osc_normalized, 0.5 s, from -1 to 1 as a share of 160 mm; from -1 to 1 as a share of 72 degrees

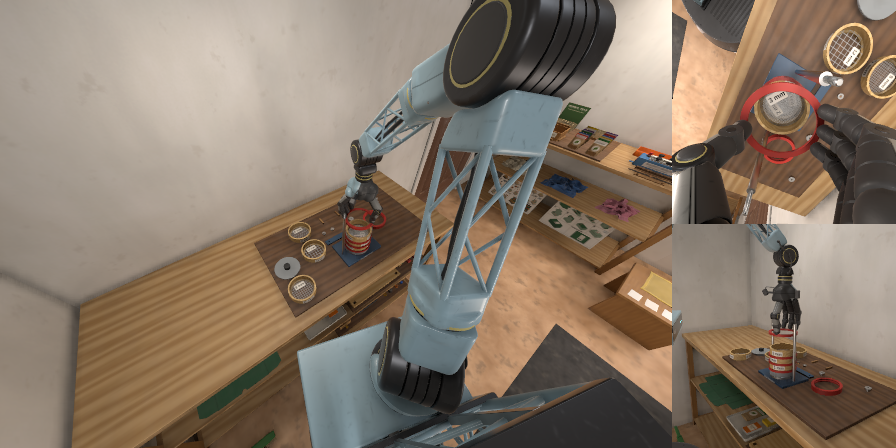R 597 -98 236, -1 0 -100, 72 69 0, 89, tips 0 -56 176, 30 52 178, 0 56 178, -30 51 178. Head -17 48. Camera 15 180 884, 64 -20 -74, -29 -96 0

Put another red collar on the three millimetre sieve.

[0.000, 0.001, -0.247, 0.000, 0.000, 0.000, 0.03, 0.000, 0.000, 0.000, 0.000, 0.000, 0.000, 0.000, 0.000, 0.000, 0.000, 0.000, 0.000, 0.000, 0.000]
